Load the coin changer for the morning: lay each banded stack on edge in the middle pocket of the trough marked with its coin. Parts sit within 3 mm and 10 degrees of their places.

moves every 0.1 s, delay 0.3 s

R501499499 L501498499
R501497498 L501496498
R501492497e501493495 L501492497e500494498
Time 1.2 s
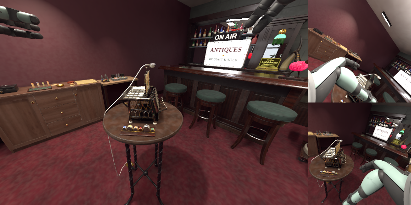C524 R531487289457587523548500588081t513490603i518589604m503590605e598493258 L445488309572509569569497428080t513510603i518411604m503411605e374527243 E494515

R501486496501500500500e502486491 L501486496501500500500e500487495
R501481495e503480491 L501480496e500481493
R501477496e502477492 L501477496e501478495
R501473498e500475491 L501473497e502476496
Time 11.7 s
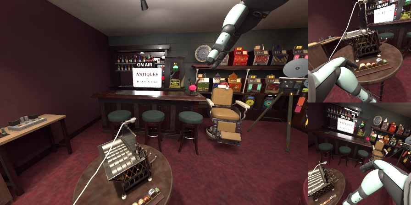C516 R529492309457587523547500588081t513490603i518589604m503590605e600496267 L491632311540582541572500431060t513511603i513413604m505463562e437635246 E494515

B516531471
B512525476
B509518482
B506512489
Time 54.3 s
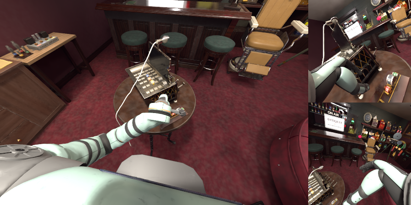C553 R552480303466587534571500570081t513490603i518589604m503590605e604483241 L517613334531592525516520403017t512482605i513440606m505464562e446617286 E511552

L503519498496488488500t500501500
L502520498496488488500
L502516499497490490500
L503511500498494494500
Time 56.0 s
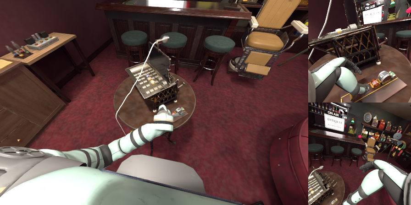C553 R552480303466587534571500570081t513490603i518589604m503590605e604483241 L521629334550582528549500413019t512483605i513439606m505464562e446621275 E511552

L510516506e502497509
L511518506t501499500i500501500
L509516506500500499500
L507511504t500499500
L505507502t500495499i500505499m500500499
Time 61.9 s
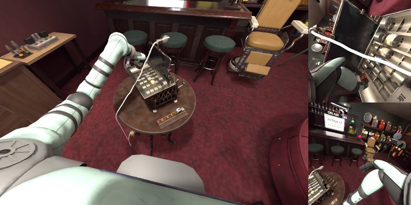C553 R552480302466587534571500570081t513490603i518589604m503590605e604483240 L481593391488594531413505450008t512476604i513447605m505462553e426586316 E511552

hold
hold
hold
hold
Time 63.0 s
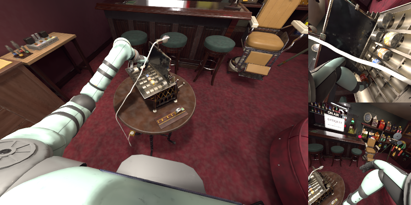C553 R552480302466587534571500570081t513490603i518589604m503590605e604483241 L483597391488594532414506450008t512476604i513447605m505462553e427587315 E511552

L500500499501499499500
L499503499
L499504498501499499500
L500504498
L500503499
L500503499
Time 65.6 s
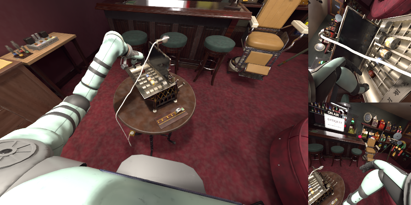C553 R552480302466587534571500570081t513490603i518589604m503590605e604483240 L476587386489594533415508448016t512481604i513441605m505463558e420586314 E511552

L523500451497492494500e500509494
L527503456496489492500e506510496
L528507463496487490500e512511498
L528508470496486489500e516513498
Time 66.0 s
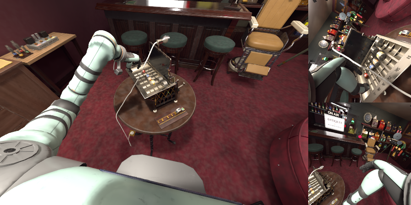C553 R552480302466587534571500570081t513490603i518589604m503590605e605483241 L476582367491595531419512442016t513481604i513441605m505464562e413587310 E511552

L527509475495485489500e520514498
L525509478496485489500e523515497
L525510480496486489500e524517495
L524511482496486489500e526518492
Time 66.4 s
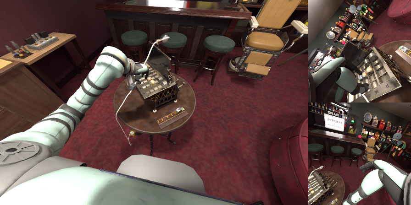C553 R552480302466587534571500570081t513490603i518589604m503590605e604483241 L488585351499597525434519427016t513481604i513441605m505464562e417592309 E511552

L523511484496485490500
L522514486496485490500
L520515488497485489500
L518516490497486489500
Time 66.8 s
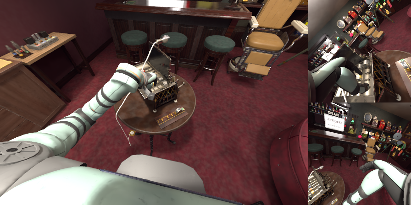C553 R552479302466587534571500570081t513490603i518589604m503590605e604483241 L499590342510597520456523413016t513481604i513441605m505464562e428600306 E511552

L517517493496486489500t500501500i500499500
L516518495496486489500
L515520496497485490500
L514520498497485490500e507507490
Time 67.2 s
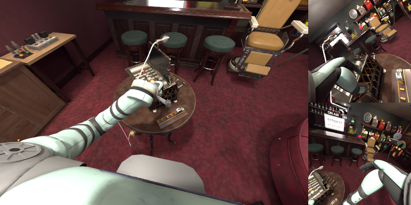C553 R552480302466587534571500570081t513490603i518589604m503590605e604483241 L509597337522596519480523405016t513481604i513441605m505464562e438608300 E511552

L513521500497486489500e501501498
L512522501497486489500e502502496
L512522501496485489500t500501500i500499500e508506491
L512522501496485489500
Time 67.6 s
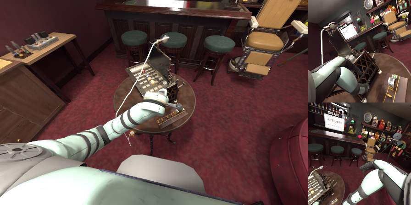C553 R552480303466587534571500570081t513490603i518589604m503590605e604483241 L517606336532593519506519402017t513482604i513440605m505464563e443613293 E511552

L512522501497486489500
L512521501497486490500
L511520501497486490500
L508515501498491493500
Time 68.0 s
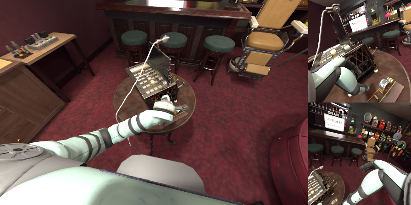C553 R552480303466587534571500570081t513490603i518589604m503590605e604483241 L523616337543588523530510405018t513482604i513439605m505463563e446615290 E511552

L505510501499496497500
L502504500
Le499498503
hold
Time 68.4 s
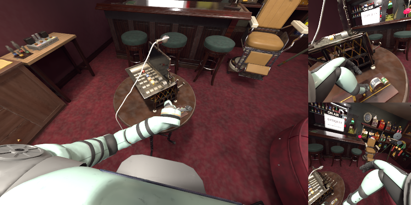C553 R552480302466587534571500570081t513490603i518589604m503590605e604483241 L528625338549582528548501412019t513482604i513439605m505463563e451617285 E511552

hold
hold
hold
hold
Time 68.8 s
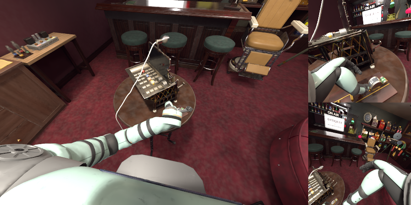C553 R552480303466587534571500570081t513490603i518589604m503590605e604483241 L529627338550582528549500413019t513482604i513439605m505463563e451617285 E511552

hold
L498499500
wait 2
L499498499
hold
L501501500
L504507502500499499500
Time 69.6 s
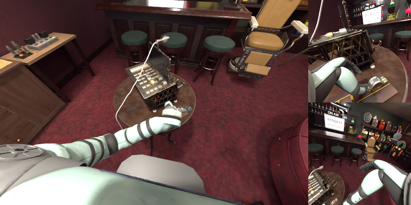C553 R552480303466587534571500570081t513490603i518589604m503590605e604483241 L529627339550582528549500413019t513482604i513439605m505463563e451617285 E511552

L508513504
L511517506
L511516506t500498500i500503500
L508513504t501493499i501507499m500500498
L505509503t500499500i500501500m499500500e502497506
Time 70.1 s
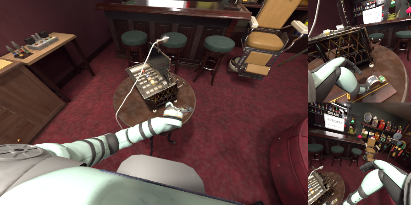C553 R552480303466587534571500570081t513490603i518589604m503590605e604483241 L531631340550582529550500413019t513482604i513439605m505463563e452616286 E511552

L503506502t500496499i500504499m500500499e501497506
L501504501t499502501i499498501m500500501
L500500500t500501501
hold
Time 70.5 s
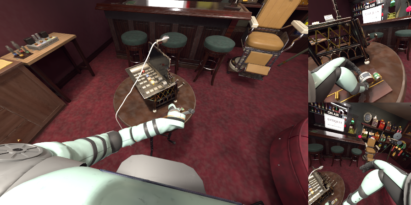C553 R552480303466587534571500570081t513490603i518589604m503590605e604483241 L535637342550582529550500413013t513479604i513443605m505464562e454614288 E511552

hold
Lt500494500i500507500
hold
Lt500498499i501504499
Lt500495498i501505498m500500499
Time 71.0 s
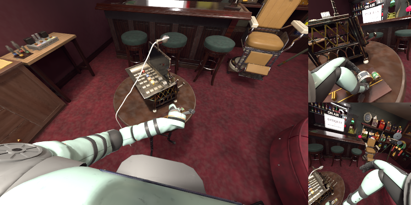C553 R552480303466587534571500570081t513490603i518589604m503590605e604483241 L536638343550582529550500413015t513480605i512441606m505464562e455614289 E511552

Lt501491497i502508497m500500497
L499498499t501489497i501509497
Lt501490498m500500497
Lm500500497
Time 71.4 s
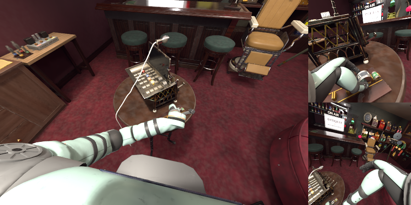C553 R552480303466587534571500570081t513490603i518589604m503590605e604483241 L536639343550582529550500413009t513477604i513446605m505464562e455614289 E511552

hold
L499493499m500500497
L499484499
L497475498501502502500
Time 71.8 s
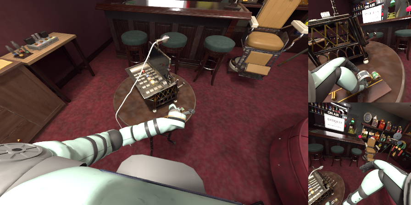C553 R552480302466587534571500570081t513490603i518589604m503590605e604483241 L536638343550582529550500413007t513475604i513447605m505463559e455614289 E511552

L494467497502505505500i501509497m500500498e499497505
L491465497503508508500
L488470496503511510500
L487476496504513512500m500499498
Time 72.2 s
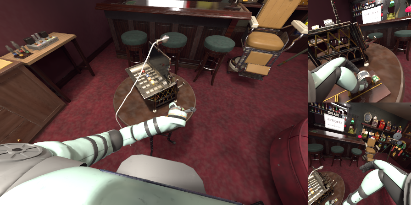C553 R552480302466587534571500570081t513490603i518589604m503590605e604483241 L535633342549582528549501413007t513475604i513446605m505463556e455614289 E511552

L487477496504513512500
L487477495504512512500e491494512
L487477495504512512500
L487478495504513512500
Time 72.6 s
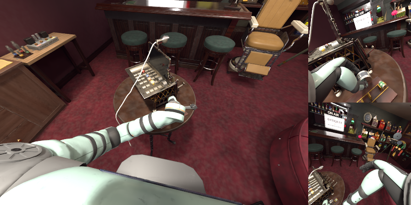C553 R552480302466587534571500570081t513490603i518589604m503590605e604483241 L531620341541588525533511406008t513475604i513447605m505463554e453612292 E511552

L487477495504513512500
L488477495504512512500
L488477495504512513500e495491511
L487478495504513513500
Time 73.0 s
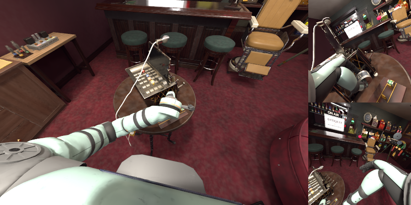C553 R552480302466587534571500570081t513490603i518589604m503590605e604483241 L525611339529593524512521403008t513475604i513447605m505462553e449610297 E511552

L487479496504513512500
L488481498503512512500
L488482499503512512500
L489484501504512512500
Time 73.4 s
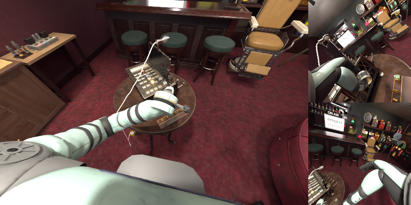C553 R552480302466587534571500570081t513490603i518589604m503590605e604483241 L520602337515595526488528405008t513476604i513447605m505462553e446606301 E511552

L489486503504512512500
L490488504504513512500e486483517
L490491506504513512500t502490497i501508498e483480517
L490493509504512512500
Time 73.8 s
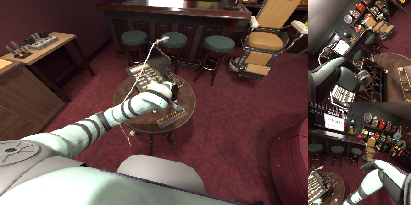C553 R552480302466587534571500570081t513490603i518589604m503590605e604483241 L514595337503596529465528411008t513476604i513447605m505462553e444602306 E511552

L491494511504512512500
L492497512504513512500
L492499514503513512500
L492500515504512512500
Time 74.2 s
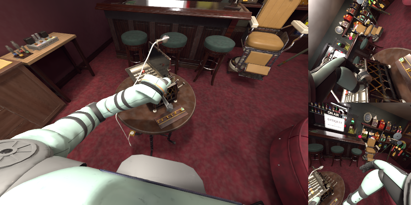C553 R552480302466587534571500570081t513490603i518589604m503590605e604483241 L510591341491593536444525421008t514475604i513446605m505462553e437594312 E511552

L492500515504512512500
L492501515504513512500
L492504515504512511500
L494506512503509508500
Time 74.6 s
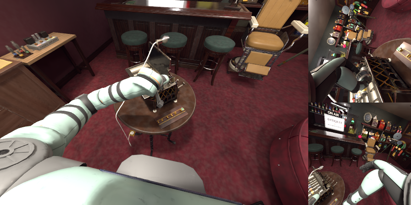C553 R552480302466587534571500570081t513490603i518589604m503590605e604483241 L506591348482588544426517435008t514475604i513446605m505462553e430587317 E511552

L497507506501504504500
L499506501t499491497
L500502499500500500500
hold
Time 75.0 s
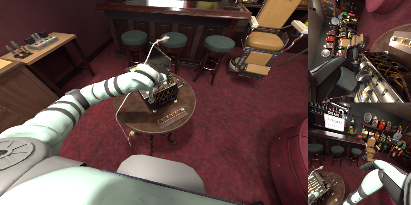C553 R552480302466587534571500570081t513490603i518589604m503590605e604483241 L503593355476582552414507450008t514475604i513446605m505462553e424582318 E511552

hold
hold
hold
L499500499500503500500
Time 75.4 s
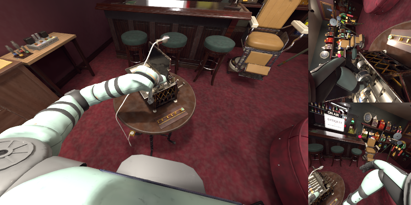C553 R552480302466587534571500570081t513490603i518589604m503590605e604483241 L503596355476582552413506450008t514475604i513446605m505462553e424582317 E511552

L498501499500505501500
L498502499500504501500
L499504499
L500507499
L500508499
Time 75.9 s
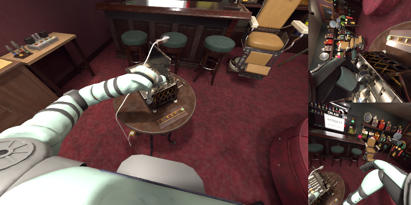C553 R552480302466587534571500570081t513490603i518589604m503590605e604483241 L503596355477582553412505454008t514475604i513446605m505462553e422582317 E511552

L500504499
L500500499
hold
hold
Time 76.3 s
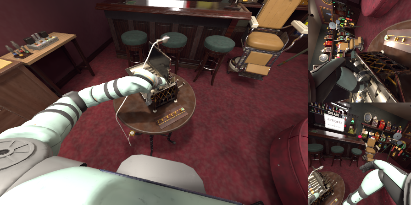C553 R552480302466587534571500570081t513490603i518589604m503590605e604483241 L503600356478582553411505455008t514475604i513446605m505462553e421584316 E511552

Lt499494498i501507498
Lt500498500i501503500
Lt500501500i500499500
Lt500501500i500499500
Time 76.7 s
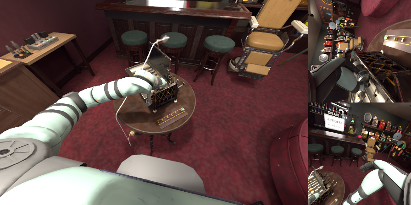C553 R552480302466587534571500570081t513490603i518589604m503590605e604483241 L503600356478582553411505455008t514475604i513446605m505462553e421584316 E511552

Lt500501500i500498500
L500499499
L500498499t500501500i500498500
L500491498t501502500i500498500
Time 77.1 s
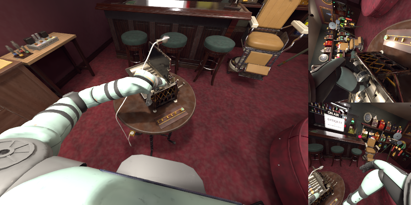C553 R552480302466587534571500570081t513490603i518589604m503590605e604483241 L503600356478582553411505455010t513477604i513445605m505462553e421584316 E511552

L500483496500499499500
L502481491499496496500t500501500i500499500m500500501
L505483485498492493500t499501500i500499500m500501505
L506489483497489490500t499502500i500499500
L507493483496488488500i500499500m500500505
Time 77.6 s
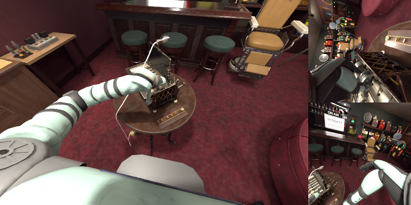C553 R552480302466587534571500570081t513490603i518589604m503590605e604483241 L503597355478582553411505454013t514479604i513442605m505462553e422583317 E511552

L506496483496487488500m500500505
L506497483496487488500
L507498484496487488500
L507499485496487489500m500500502
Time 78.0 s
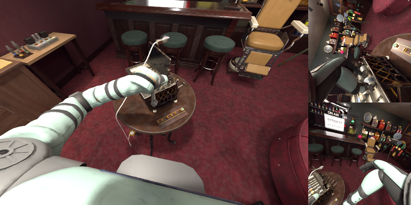C553 R552480302466587534571500570081t513490603i518589604m503590605e604483241 L506592349483587546420515441015t513480604i513441605m505463558e427586317 E511552

L507501487496487489500e516515492
L508503489496487488500
L508505492496487488500
L508507493496487488500
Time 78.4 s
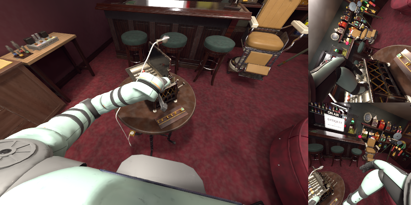C553 R552480302466587534571500570081t513490603i518589604m503590605e604483241 L509592342490592537437524426016t513481604i513441605m506463561e434593313 E511552

L509509495496488488500
L509511496496488488500t500501500i500499500
L509513498497487488500
L510514500497487489500
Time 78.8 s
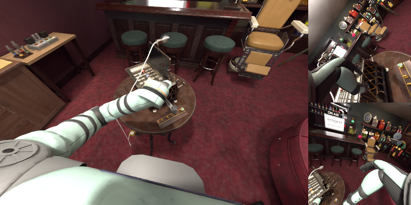C553 R552480302466587534571500570081t513490603i518589604m503590605e604483241 L513595338501595530458528413016t513481604i513441605m506464562e441600308 E511552

L510516501496488488500e506508491
L510518502496488488500t500501500e504507491
L511518503496487488500e506507490
L510517503496487488500
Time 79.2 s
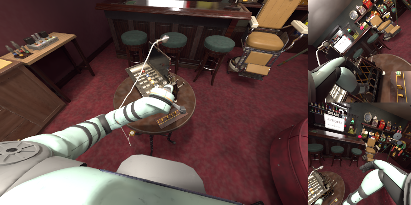C553 R552480302466587534571500570081t513490603i518589604m503590605e604483241 L519601337513596526481528406017t513481604i513440605m506463562e446606302 E511552

L510518502496487488500
L511518502497488488500i500499500
L511518503497488488500
L510518503496487488500t500501500
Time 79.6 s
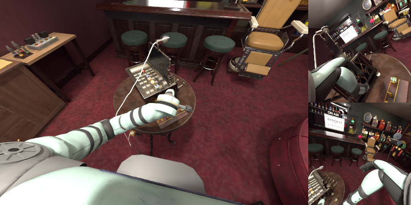C553 R552480303466587534571500570081t513490603i518589604m503590605e604483241 L524609339525594524505523403017t513482604i513440605m506463562e448609298 E511552

L510518502496487488500e509505491
L511517503496487488500e508503493
L510517503496488488500
L509516502497489489500
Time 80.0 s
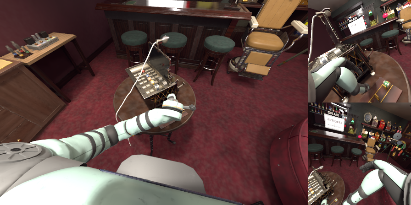C553 R552480303466587534571500570081t513490603i518589604m503590605e604483241 L529618341537590524527514405018t513482604i513439605m506463562e452612293 E511552

L507513502498492492500
L505508501499496496500
L502503500
hold
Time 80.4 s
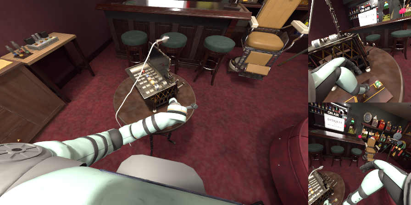C553 R552480303466587534571500570081t513490603i518589604m503590605e604483241 L534625342547584527544504410019t513483604i513439605m506463562e456614289 E511552

hold
hold
L502504501
L506511504500500499500
L510516505
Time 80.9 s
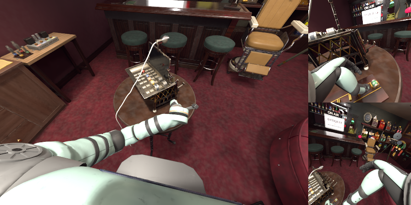C553 R552480303466587534571500570081t513490603i518589604m503590605e604483241 L536629343550582528550500413019t513483604i513439605m506463562e458614288 E511552

L511518506i500501500e507494507
L510515505t500499500e507494507
L507511503t500498500i500502500e505496505
L504507502t500497500i500503499
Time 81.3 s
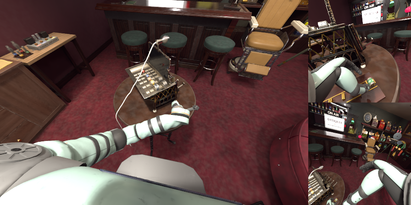C553 R552480303466587534571500570081t513490603i518589604m503590605e604483241 L540635345550582528550500413019t513483604i513439605m506463562e459613289 E511552

L502504502t500493499i500507498m500500498
L501502501t500501500i500501500m499500500
Lt500497500i500503500m500500499
Lt500502501i500497501m500500501
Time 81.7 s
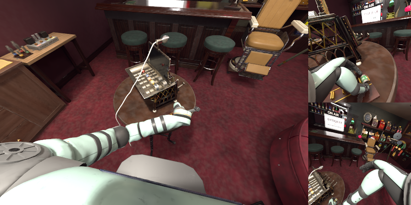C553 R552480302466587534571500570081t513490603i518589604m503590605e604483241 L543640347550582528550500413015t513481604i513441605m506463562e462610292 E511552

Lt500499501i500500501
Lt500496500i500503500
Lt500495500i500505500
Lt500498500i500502500
Lt500495499i500505499m500500499
Lt500491497i501509497m500500497
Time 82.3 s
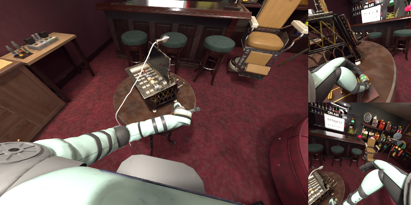C553 R552480302466587534571500570081t513490603i518589604m503590605e604483241 L544640347550582528550500413012t513478605i513443606m505464562e462610292 E511552

Lt501489497i502510497
Lt501489497i502510497m500500497
Lm500500497
hold
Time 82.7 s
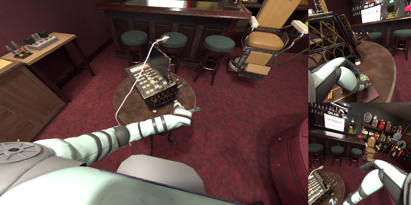C553 R552480302466587534571500570081t513490603i518589604m503590605e604483241 L544640347550582528550500413007t513475604i513447605m505463560e462610292 E511552

Lm500500497
L499497499
L499489499
L498479498m500500498
L493470497501503501500
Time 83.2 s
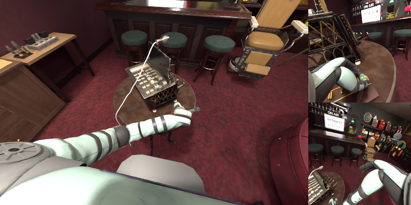C553 R552480302466587534571500570081t513490603i518589604m503590605e604483241 L544640347550582528550500413007t513475604i514447605m505463556e462610292 E511552

L486464495502508503500e487500506
L479465493502512505500m500499499e478500509
L474468491503515507500e473500509
L472470490503516507500e471499509
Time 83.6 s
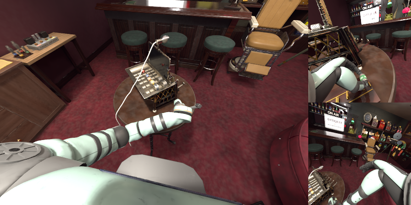C553 R552480302466587534571500570081t513490603i518589604m503590605e603483241 L542631346550582527546501411007t513475604i514447605m506463554e462611292 E511552

L473470491503517507500
L473470491502517508500
L473471490502517508500
L474471491503517507500e473490512
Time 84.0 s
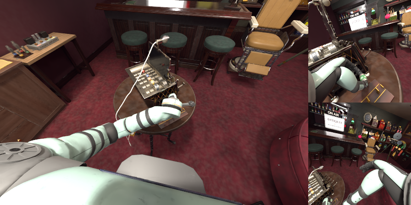C553 R552480302466587534571500570081t513490603i518589604m503590605e604483241 L531617342547586519525508403007t513475604i514447605m505462553e451611295 E511552

L474471492503516507500e473487514
L473473495502516507500
L472475498502517507500
L473477502502517507500
